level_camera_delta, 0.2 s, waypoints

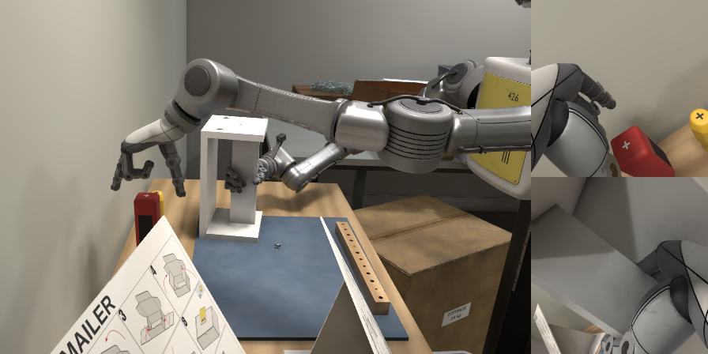R -26 433 1132, 9 1 -100, -100 -3 -9, 20, tips 15 25 131, 24 67 131, 6 55 131, -11 64 130. L -199 346 848, -2 100 6, 100 2 0, 74, tips 9 10 133, 17 -112 134, 6 -47 81, -11 -43 72. Base. Camera 590, 2 35 94, 100 -6 0

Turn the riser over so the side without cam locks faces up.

R500499500501500501485t493542485i499487497m500493498r500498499 L500500500500500500499t500500501i500500500m501500500r500500500 B500500500
